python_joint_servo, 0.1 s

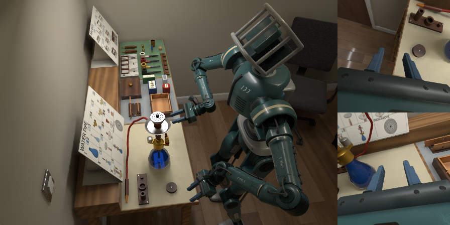R joints 40 45 -96 131 -33 -90 -84, 398 -138 159, 93 -1 -36, -1 -100 1, 44. L joints 68 82 -109 135 12 -55 -93, 382 312 134, 64 3 -77, 5 -100 0, 44. Torso joints 482. Base. Camera 563 926 1291, -9 -70 -71, -99 13 0
right.servo_j([0.705, 0.780, -1.680, 2.294, -0.576, -1.574, -1.475])
right.gripper.move(0.044)
left.servo_j([1.194, 1.431, -1.899, 2.363, 0.215, -0.959, -1.617])
left.gripper.move(0.044)
torso.move(0.482)
base.move(0.000, 0.000, 0.000)

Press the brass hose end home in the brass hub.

right.servo_j([0.730, 0.969, -1.637, 2.343, -0.413, -1.434, -1.446])
left.servo_j([1.194, 1.430, -1.899, 2.363, 0.215, -0.960, -1.617])
